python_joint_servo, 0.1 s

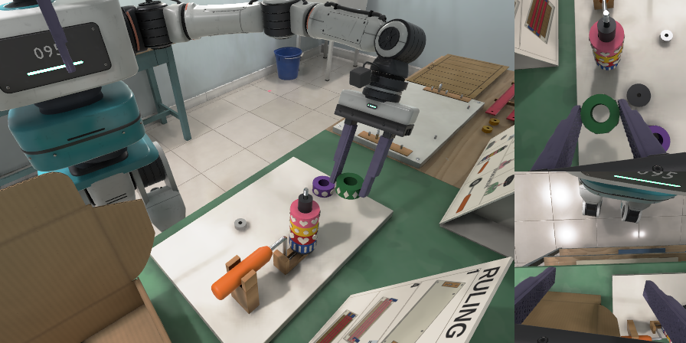R joints 141 22 -93 99 -40 98 -100, 301 -49 380, 0 0 -100, 0 100 0, 128. L joints 96 51 -96 52 116 -85 104, 585 394 135, 10 -37 -92, -97 -25 -1, 53. Torso joints 345. Base. Camera 889 10 549, -67 39 -63, 54 84 -5
right.servo_j([2.467, 0.377, -1.620, 1.721, -0.700, 1.714, -1.751])
right.gripper.move(0.128)
left.servo_j([1.667, 0.897, -1.675, 0.901, 2.021, -1.481, 1.813])
left.gripper.move(0.053)
torso.move(0.345)
base.move(0.000, 0.000, 0.000)

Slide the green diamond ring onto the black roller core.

right.servo_j([2.468, 0.377, -1.619, 1.722, -0.700, 1.714, -1.750])
left.servo_j([1.729, 0.854, -1.646, 0.928, 2.011, -1.555, 1.845])
left.gripper.move(0.043)
